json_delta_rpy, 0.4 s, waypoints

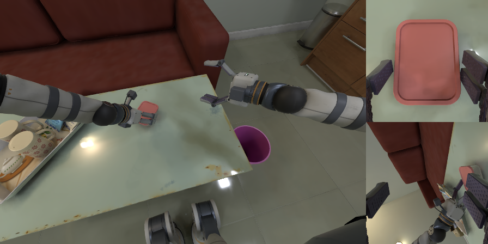R 478 -176 227, 72 63 -27, -41 8 -91, 103. L 530 68 44, 45 -34 -83, -60 -80 0, 95. Camera 164 -16 561, 48 -12 -87, -25 -97 0

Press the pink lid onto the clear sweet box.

{"right": {"position": {"x": 0.8, "y": 0.5, "z": 0.1}, "rotation": {"roll": 0.0, "pitch": 0.0, "yaw": 0.2}}, "left": {"position": {"x": -0.6, "y": 0.2, "z": 4.0}, "rotation": {"roll": -0.2, "pitch": 0.6, "yaw": -0.1}, "grip": 0.86}}
